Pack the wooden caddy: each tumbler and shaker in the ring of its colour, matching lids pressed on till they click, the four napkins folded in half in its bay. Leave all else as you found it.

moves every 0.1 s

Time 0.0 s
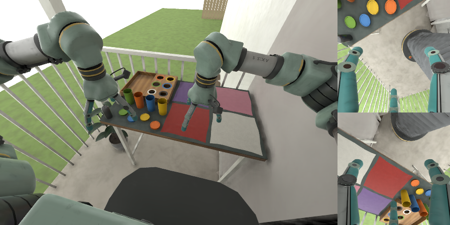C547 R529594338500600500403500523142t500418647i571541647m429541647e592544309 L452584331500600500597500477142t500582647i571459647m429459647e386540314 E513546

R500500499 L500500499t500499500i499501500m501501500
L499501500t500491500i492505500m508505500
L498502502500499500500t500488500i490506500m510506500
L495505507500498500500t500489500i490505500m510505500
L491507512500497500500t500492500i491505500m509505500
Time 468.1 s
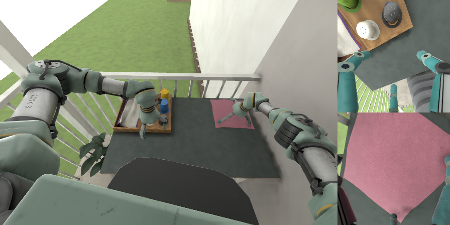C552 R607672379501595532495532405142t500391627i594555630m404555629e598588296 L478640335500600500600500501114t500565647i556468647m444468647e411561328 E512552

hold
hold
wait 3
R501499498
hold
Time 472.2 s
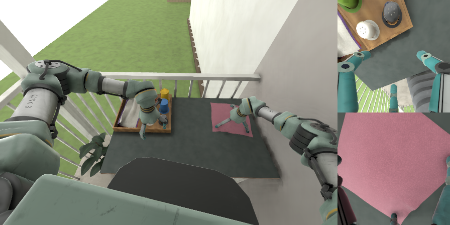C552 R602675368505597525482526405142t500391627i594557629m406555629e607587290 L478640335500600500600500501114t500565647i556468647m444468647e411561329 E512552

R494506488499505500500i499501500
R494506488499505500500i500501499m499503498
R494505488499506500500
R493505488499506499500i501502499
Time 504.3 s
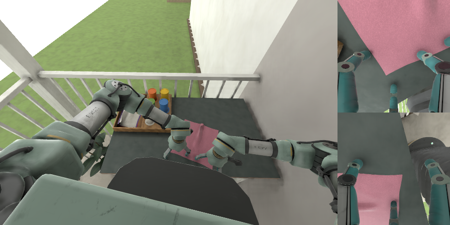C552 R557673300505600498421502438142t500418647i571541647m429541647e616593278 L509673319495600502593505462114t500565646i556468647m444468647e452582332 E512552

hold
Rm499500499
L500502499
hold
R499502500 L501503498
Rm500501500 L502503498
L503503497t500501500
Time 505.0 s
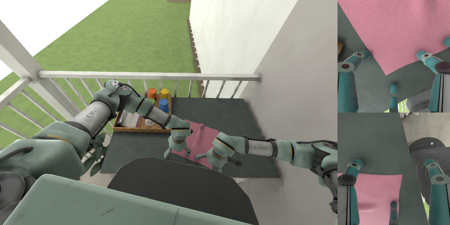C552 R556673300505600498421502438142t500418647i571541647m429541646e616593278 L510673318495600502593505462113t500564647i556468647m444468647e452582332 E512552

R500503500 L504503497
L504503497t500503500
R500502499 L504503497t500505500
L504503497t500507500
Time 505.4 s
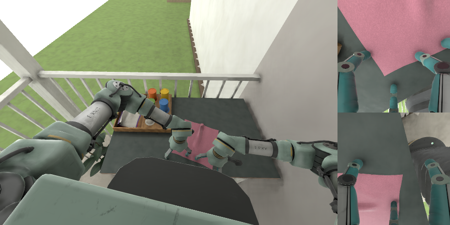C552 R557673300505600498421502438142t500418647i571541647m429541647e616593278 L511673318495600502593505462111t500560647i556468647m444468647e453582332 E512552

L505503497t500508500
R499503499 L505502496t500510500
L505503496t500510499
R499502499 L505503496t500510499
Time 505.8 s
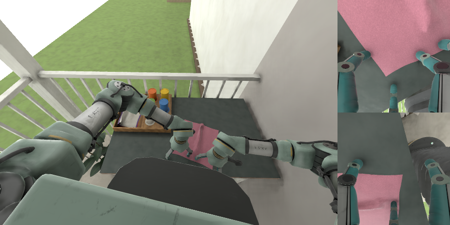C552 R557673300505600498421502439142t500418647i571541647m429541647e616593278 L512673318495600502593505462112t500563647i556468647m444468647e454582332 E512552

L505503496
Rm499500500 L505502497t500509499
L505502497
R500503499 L504503497t500505499
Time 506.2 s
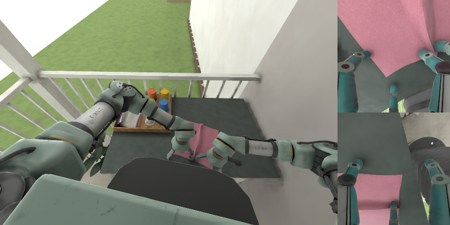C552 R557673300505600498421502439142t500418647i571541647m429541647e616593278 L514673317495600502592505462117t500570647i556468647m444468647e456582331 E512552

L503503497t500502499
R499502500 L503503497t500501499
R499502500
L502502498t500502500
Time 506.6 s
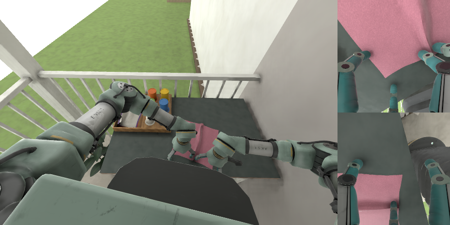C552 R557673300504600498421502438142t500418647i571541647m429541647e616593278 L515673317495600502593505462115t500567646i556468647m444468647e457583331 E512552

Lt500502500
hold
Rm499501499 Lt500502500
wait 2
L499501499
R500500499 L499498499
R500498499m499500500 L498494499
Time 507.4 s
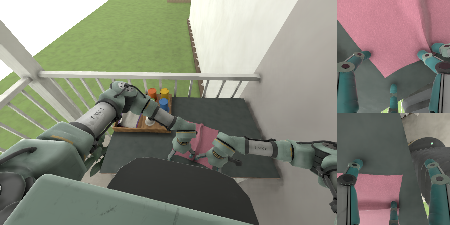C552 R557673300505600498421502438142t500418647i571541647m429541646e616593278 L515673316495600502592505462115t500566646i556468647m444468647e457582331 E512552

R500495499t500504500i496498500m504497500 L497489500t500496501i497502500m503502500
R500491499t500512500i489494500m511493500 L495483501t500486501i490506500m510505500
R500487499t500512500m511494500 L494480502t500486500m510505500
R500485500t500510500i491495500m510494500 L498480506501502499500i490506500m510506500
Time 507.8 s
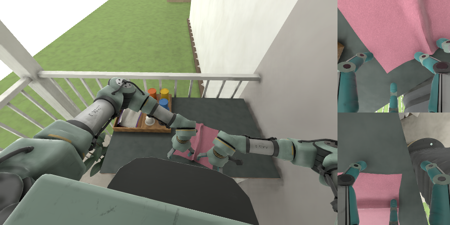C552 R557671299506600497421503438132t500426647i564537647m436537647e616591278 L514669317494600502592506462102t500559647i551471647m449471647e456579332 E512552

R500483500t500506500i491495500m511494500 L504482511502504499500t500496500i490506500m510506500
R498484501500502500500t500505500i490494500m511494500 L512487517503506499500t500497500i490506500m510506500
R495486501500504500500t500505500i491495500m511494500 L518493520504508499500t500495500i490506500m510506500
R491490502501506501500t500506500i491495500m511494500 L521497522504508499500t500493500i490506500m510506500
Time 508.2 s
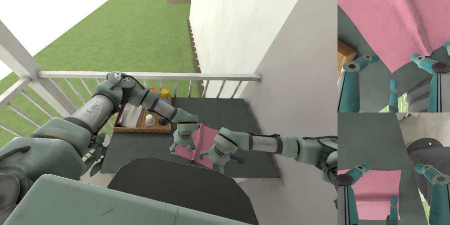C552 R556665300506600497420503440105t500436647i552530647m450529646e617588279 L517663322496600506590506457077t500551647i538478647m462478647e458574334 E512552

R488493502501508501500t500507500i490494500m511494500 L522498522505508498500t500489500i495503500m505503500
R487496502501510501500t500508500i490494500m511494500 L521498523505508498500t500488500i496502500m504503500
R486497502501510501500t500509500i490494500m510494500 L521497523505509498500t500499499i498501499m502501499
R485498503501510501500t500509500i490494500m510494500 L521497523505509498500t500492498i486508496m514508496
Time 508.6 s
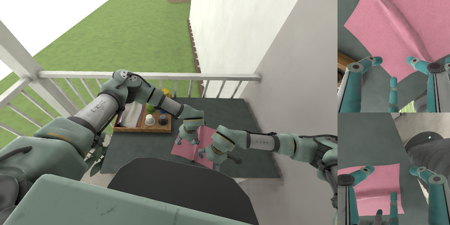C552 R552663301504600498414502449081t500445647i541523647m462522647e615590281 L524662330498599511585507448060t500540647i532482647m468482647e463572333 E512552

R485498504501510501500t500509500i490494500m504497500 L522497522505509498500t500496500i499501500m501501500
R485499503501510501500t500509500i495497500m504497500 L522498522505508498500t500491499i491505498m509505498
R485498503501510501500t500512500i496498500 L522498522505508498500t500499501i506497502m494497502
R485498502501510501500t500505500m501499500 L521498522505509498500
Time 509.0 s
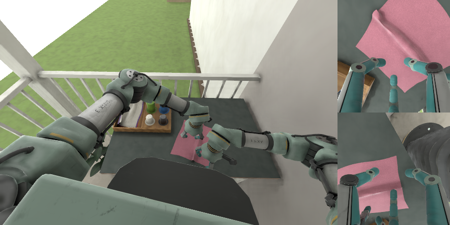C552 R547662302503600499409502460062t500457647i533519647m468518647e611592283 L532661338502599517580509440045t500534646i525486645m475486645e469571332 E512552

R485499502501510501500t500508498i487492496m513493496 L521498522505509498500
R484500502501510501500t500504500i499499500m501500500 L521498522505509498500
R482501503501509501500t500510498i490494497m510495497e487502510 L521499522505509498500i501499500m499499500
R480503502501508500500t500502501i505503502m495503502e484499514 L521500522505508498500
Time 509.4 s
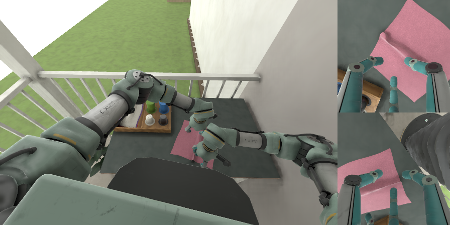C552 R542662303501600499404501471048t500465646i526515646m474515645e607594285 L540661347506597522573511433055t500536647i531483647m469483647e474571331 E512552

R479504502500508500500i504503501e481500515 L521501523505506498500
R477507501500508500500e480502514 L521503523506505499500
R479509500500508500500e481503512 L520504523506504499500
R485512500e485504508 L520505522507505499500
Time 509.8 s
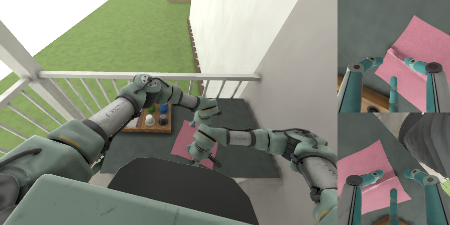C552 R535664304501600499402501479053t500465647i530517647m470517647e601595290 L546661354508596526569513429055t500536647i531482647m469482647e481573328 E512552

R491515500e490507502 L519507521506505499500
R495516500e495508498 L514512515505504499500
R498515499 L509516510
R499512499 L504518504
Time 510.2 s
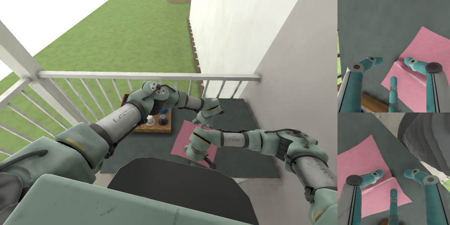C552 R532669304501600499402501482054t500465647i530518647m470517647e598597290 L553665361511594532565517426055t500536647i531482647m469482647e487578324 E512552

R500509499 L501516501
R500506499 L500512499
R500505499 L499508499
hold
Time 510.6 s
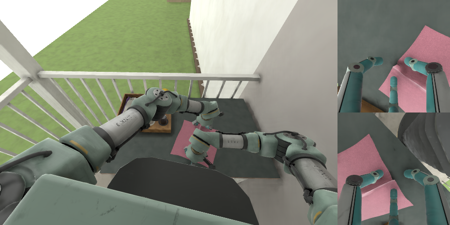C552 R532672304501600499402501482054t500465647i530518647m470517647e598599289 L553670362511594532565518426055t500536647i531482647m469482647e488582321 E512552

hold
R499500499
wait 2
R499501499499501501500 L499501501500499499500
R499502499498501502500 L498502502499499498500
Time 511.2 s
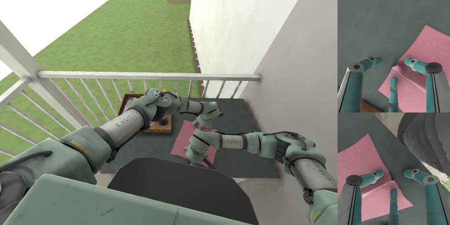C552 R532672304501600499402500483054t500465647i530518647m470517647e598599289 L553671362512594532565517426055t500536647i531482647m469482647e488582321 E512552

R500503499 L498503502
R500503499t500501500i499499500m501499500 L498503500t500497500i498501500m502501500
Rt500505498i494497498m506497498 L499503498t500496499i495503498m505503498
R500502500t500504500i497498500m503498500 Lt500497500i497502500m503502500
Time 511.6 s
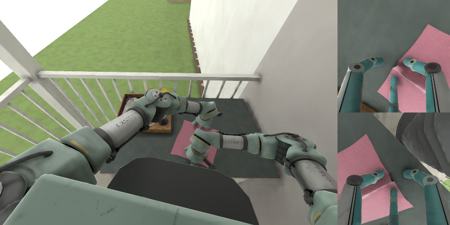C552 R532673304499600497401499483048t500468646i527516646m473516646e598600288 L553672362513594532566516426049t500533646i528484646m472484646e488583321 E512552

R500501501t500503499i497498499m504498499 L499502498i497502499m503502499
Rt500506499i493496498m507496498 L499501497t500495499i493504498m507504498
R500500502t500500501i500500501m500500501 L498501497t500498500i499500500m501500500
Rt500504499i495497499m505497499 L498500497t500496499i496502499m504502499
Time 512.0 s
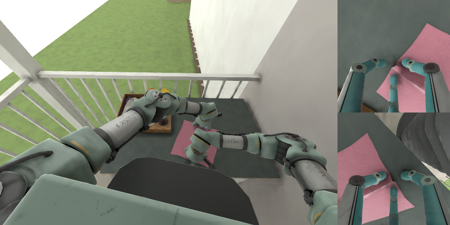C552 R532674304499600498401499483038t500472646i523514645m477513645e598600288 L553672362513594531566516426040t500530646i524486645m476486645e488584321 E512552

R500500501t500509497i490494496m510494496 L498500498t500499501i500500502m500500502
R500500501t500504501i497498501m503498501 L499500498t500497501i498501501m502501501
R500500501t500501502i499499502 L499500498t500497501i498501501m502501501
R500500501t500500502i501501503m499500503 L499500497t500495500i496502500m504502500
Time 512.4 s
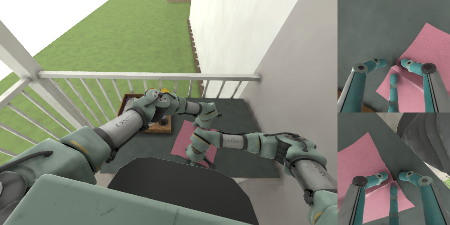C552 R532674305499600498401499483030t500476646i520512646m480512646e598600288 L553672361513594532566516426037t500526647i523487646m477487646e487584321 E512552

R500500501t500501500i501500500m499500500 L498501497t500495500i496502500m504503500
Rt500506498i493496497m507496497 Lt500495500i496502500m504503500
R500501501t500511496i487492494m513492494 Lt500495500i496502500m504503500
R500500501t500513495i484491493m516491493 L499501498t500495500i496502500m504502500
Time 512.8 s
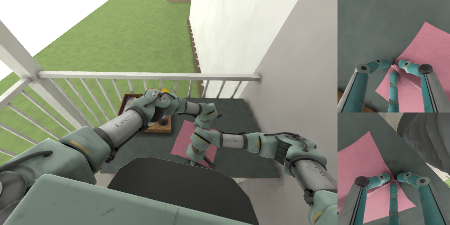C552 R533674306499600498401499483012t500484644i512507643m489506643e598600288 L552673361513594532566516426025t500520647i518489646m482490647e487584322 E512552

R500500501i488493494m512493494 L499501497t500495500i496503500m504502500
R500500501t500496504i506503505m494503505 Lt500495500i496503500m504502500
R500500501t500496504i505504506m495503506 L498500497t500495500i496503500m504503500
R500500501t500497504i504503506 L498500498t500495500i496502500m504503500
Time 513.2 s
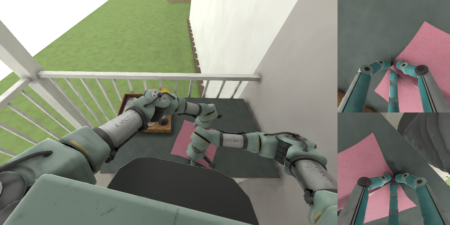C552 R533674306499600498401499483012t500484646i512507646m489506646e598599288 L552673360513594532566516426014t500514647i514492647m487492647e487584322 E512552

R500500501t500503501i499500502m501500502 L498500498t500496500i496502500m504503500
R500500501t500504500i497498500 L499501498t500498499i497501499m503502499
Rt500503499i496498498m503498499 L499500498t500493496i491505495m509505495
Rt500507497i490494495m509494495 Lt500488494i486508491m514508491
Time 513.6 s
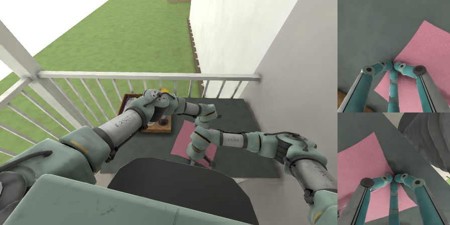C552 R533674307499600498401499483006t500488646i509505646m491505646e598599288 L552673360513594532566516426003t500509645i508495644m492495645e486584322 E512552

Rt500511494i485491491m515491491 Lt500500501i500501501m500500501
Rt500511494i486492491m514492491 L499500499t500499500i499501500m502502499
Lt500494497i493504496m509506495
R500501500 Lt500489493i486508491m515509490
Lt500489494
hold
Lm514508491
hold
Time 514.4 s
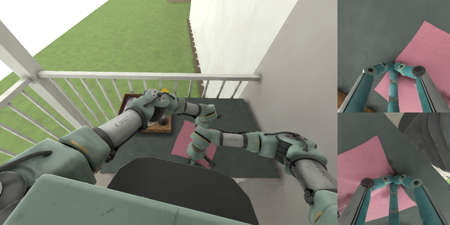C552 R533674307499600498401499483000t500490645i505503644m495503644e598599288 L552673360513594532566516426001t500509645i506496644m492495645e486584322 E512552

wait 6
R499499499 L499499499
R500498499 L499497499
R500495499 L499494499
R500492499 L499492499
R499488499 L499489499
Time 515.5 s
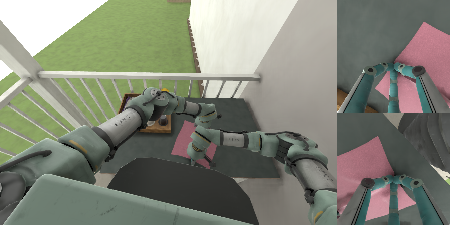C552 R533672307500600498401499483000t500490645i505503644m494503644e599598289 L552672360513594532566516426001t500509645i506496644m492495645e486582323 E512552

R499486499 L499486499
R499485499 L500484499
R500485499 L500484499
R499486499 L500486499
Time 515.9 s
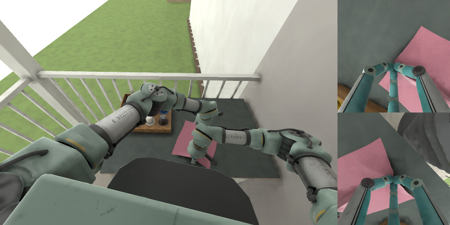C552 R533668307499600498401499483000t500490645i505503644m494503644e600596290 L552667360513594532566516426001t500509645i506496644m492495645e484579325 E512552

R499489499 L499489499
R499492500 L499491499
R499495500 L499494499
R499497500
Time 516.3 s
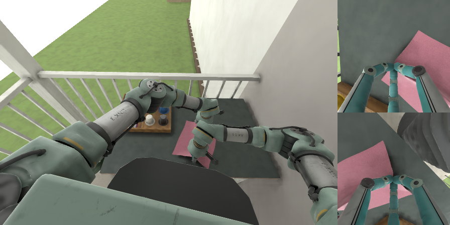C552 R533664307499600498401499483000t500490645i505503644m494503644e600594291 L552663360513594532566516426001t500509645i506496644m492495645e484576326 E512552

hold
hold
hold
R500497499 L499497499
R500493499501500500500 L499493499
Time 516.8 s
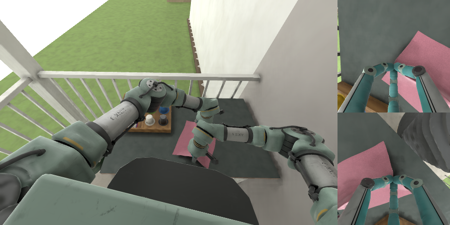C552 R533663307499600498401499483000t500490645i505503644m494503644e600594291 L552663360513594532566516426001t500509645i506496644m492495645e484576326 E512552

R499486500 L499486500501500500500
R498479500501500501500 L498479500
R497470502502500501500 L497471502
R497464504502500501500 L496465503501500500500
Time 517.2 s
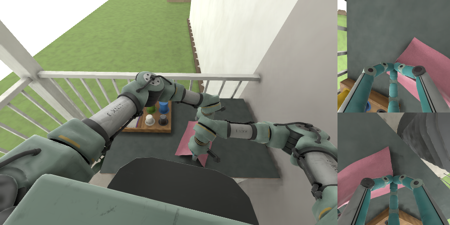C552 R532655308498600500401498483000t500490645i505503644m494503644e601590292 L551655360513594533566517427001t500509645i506496644m492495645e482571328 E512552

R496461505502500501500 L495460505
R495459507502500501500 L494459506501500500500
R494459508502499501500 L493459509501499500500
R493460510502498501500 L492460511501498500500
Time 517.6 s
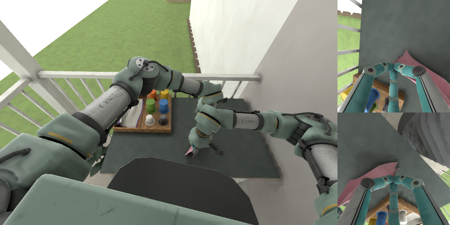C552 R531643310497600502402498483000t500490645i505503644m494503644e601582296 L550643362513593534566517427001t500509645i506496644m492495645e479560331 E512552

R493462512502497501500 L489461514501497501500
R494463514502496501500 L487463516502496501500
R494465516502495501500 L485465518502495502500
R494466518501495501500 L483467520501494501500
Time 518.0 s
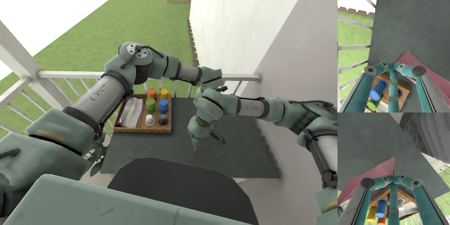C552 R529628316496600504403497478000t500490645i505503644m494503644e600574300 L545628369509593536569520431001t500509645i507496644m492495645e475551332 E512552

R493469519501494501500 L482468522501494501500
R492471521501494500500 L480471524501493501500e488485502
R491475523502493500500 L478475526501493501500e488489502
R490478525502493501500 L477479528501493500500e487492502
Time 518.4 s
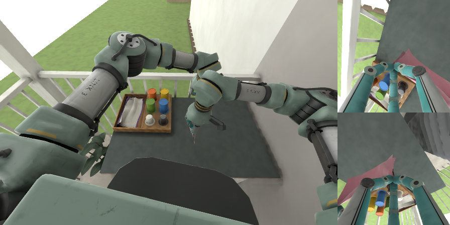C552 R526619324495600505405497470000t500490645i505503644m495503644e597565303 L538619378506592538575521437001t500509645i507497644m492495645e471545333 E512552

R488483527502493501500 L475483530502494499500e484495503
R486487528502494501500 L474486531502494498500
R484490530502495501500 L473489531502495497500
R482492530502495501500 L472492531502495497500
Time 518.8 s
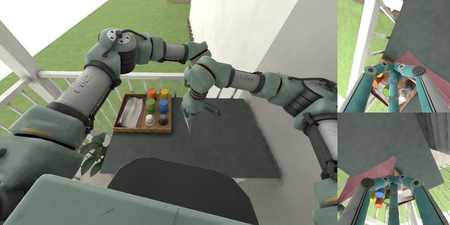C552 R522614334493600507407496463000t500490645i505503644m495503644e592561306 L529614389505592540579520443001t500509645i507497644m492495645e466543334 E512552

R482493530502495501500 L472494531501496497500
R482494530502495501500 L472494531501496497500
R481495530502496501500 L471495531501496497500
R480496530502496501500 L471496531502496496500
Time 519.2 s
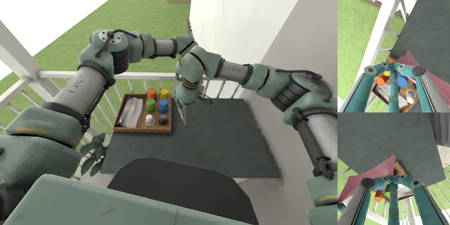C552 R515612345491599508409495458000t500490645i505503644m495503644e584559310 L520612400506591541583518447001t500509645i507497644m492495645e460544335 E512552

R480497530502496501500 L472497530502497496500
R481497529502496500500 L473497529501497496500
R483498526502497500500 L476498525501498496500
R486499520502498500500 L479498521501498497500
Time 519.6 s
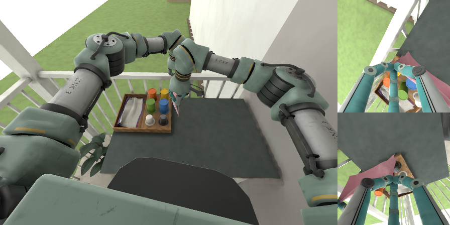C552 R509611355491599509411496454000t500490645i505502644m495503644e575557313 L511611410510590542585515450001t500509645i507497644m492495645e456547336 E512552

R490500514 L486499514501499498500
R493499509501499501500 L491500509500499498500
hold
L498500501
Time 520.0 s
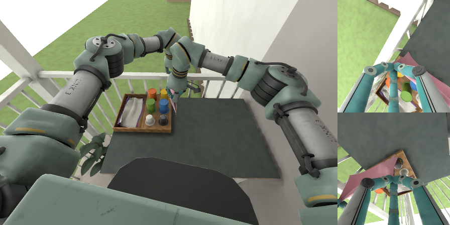C552 R506611358490599510412496453000t500490645i505502644m495503644e571556314 L508611414511590542586513451001t500509645i507497644m492495645e455548336 E512552

hold
hold
hold
hold
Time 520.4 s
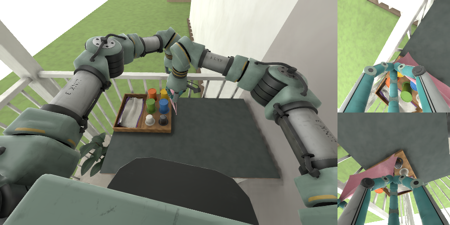C552 R506611358490599510412496453000t500490645i505502644m495503644e571556314 L507611414511590542586513451001t500509645i507497644m492495645e455548336 E512552

L500499498
R501501498 L501499497
hold
hold
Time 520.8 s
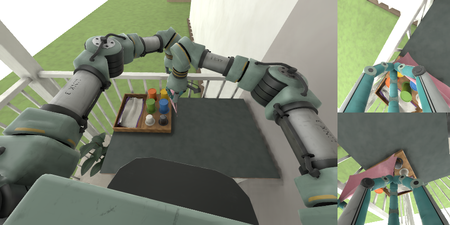C552 R507611358490599510412496453000t500490645i505502644m495503644e571557313 L508611413511590542586513451001t500509645i507497644m492495645e455548336 E512552

hold
hold
B500501500
B498509500
B495520500
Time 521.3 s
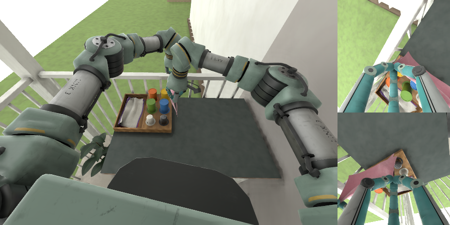C552 R506611358489599510412495453000t500490645i505502644m495503644e570557313 L507611413511590542586513451001t500509645i507497644m492495645e453548336 E512552

B493533500
B491543500
B488551500
R498500500500500499500 B487556500
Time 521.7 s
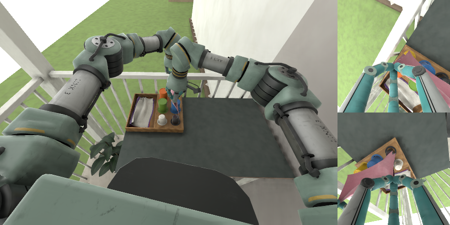C552 R501611358490599510411496454000t500490645i505502644m495503644e569557313 L503611413511590542586513450001t500509645i507497644m492495645e452548337 E512552

B487557500
B488555500
B489550500
B491542500
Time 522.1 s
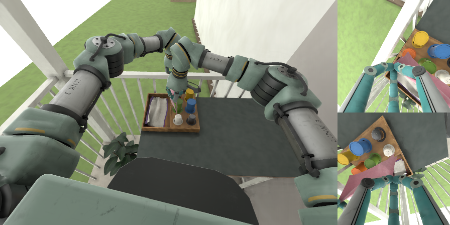C552 R506608358491599510412496453000t500490645i505502644m495503644e574554313 L507608413511590542586512451001t500509645i507497644m492495645e458545336 E512552

B493532500
B495520500
hold
hold
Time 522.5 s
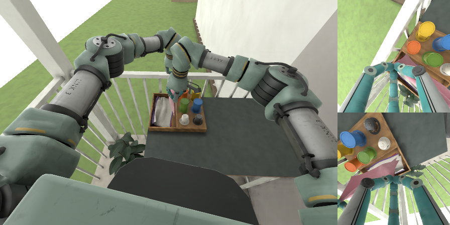C553 R511611358491599510411496454000t500490645i505502644m495503644e575556313 L512611413512590542586512450001t500509645i507497644m492495645e460548336 E512552

hold
hold
hold
hold
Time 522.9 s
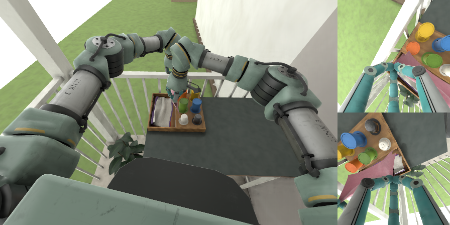C552 R507605360490599510412496453000t500490645i505502644m495503644e571551316 L508605416511590542586513451001t500509645i507497644m492495645e455543338 E512552

hold
hold
hold
hold
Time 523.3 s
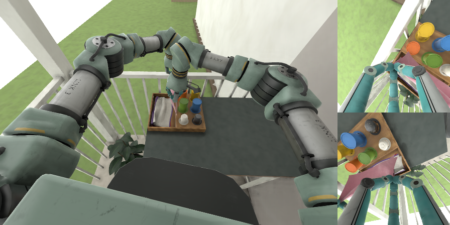C552 R507605360490599510412496453000t500490645i505502644m495503644e571551316 L508605416511590542586513451001t500509645i507497644m492495645e455542338 E512552

hold
hold
hold
hold
